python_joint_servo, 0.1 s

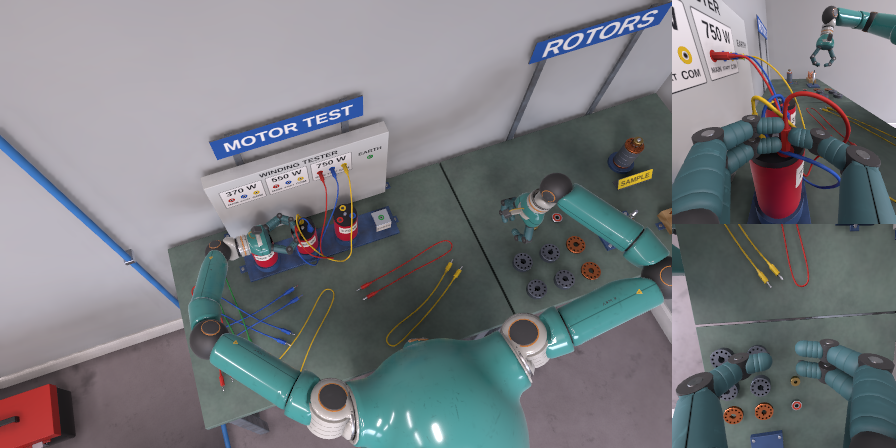R joints 100 117 -67 120 118 -79 27, 396 -378 193, 10 20 -98, 100 0 10, 22, tips 0 -20 129, 12 19 130, -12 19 131. L joints 99 71 -96 68 18 73 151, 589 179 171, 2 -100 -8, -100 -1 -7, 4, tips 0 12 130, 12 -8 130, -12 -9 131. Torso joints 394. Base. Camera -72 202 1548, 42 -9 -90, -30 -95 -5
right.servo_j([1.741, 2.038, -1.172, 2.088, 2.051, -1.371, 0.478])
right.gripper.move(0.022)
right.move_thumb(0.000, -0.020, 0.129)
right.move_index(0.012, 0.019, 0.130)
right.move_middle(-0.012, 0.019, 0.131)
left.servo_j([1.723, 1.237, -1.679, 1.185, 0.309, 1.271, 2.629])
left.gripper.move(0.004)
left.move_thumb(0.000, 0.012, 0.130)
left.move_index(0.012, -0.008, 0.130)
left.move_middle(-0.012, -0.009, 0.131)
torso.move(0.394)
base.move(0.000, 0.000, 0.000)

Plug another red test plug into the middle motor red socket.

right.servo_j([1.744, 2.039, -1.170, 2.086, 2.053, -1.374, 0.477])
right.move_middle(-0.012, 0.019, 0.130)
left.servo_j([1.727, 1.243, -1.677, 1.199, 0.307, 1.266, 2.640])
left.gripper.move(0.000)
left.move_thumb(0.000, -0.003, 0.120)
left.move_index(0.012, 0.003, 0.123)
left.move_middle(-0.012, 0.005, 0.123)
